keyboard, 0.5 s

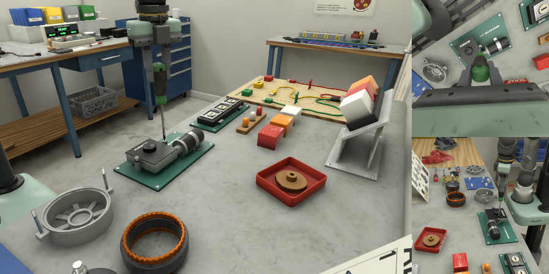R -112 184 639, 0 100 0, 83 0 55, 31. Base. Camera 415, 0 48 88, 100 0 0

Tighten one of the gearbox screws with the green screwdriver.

> s3 q61 x9
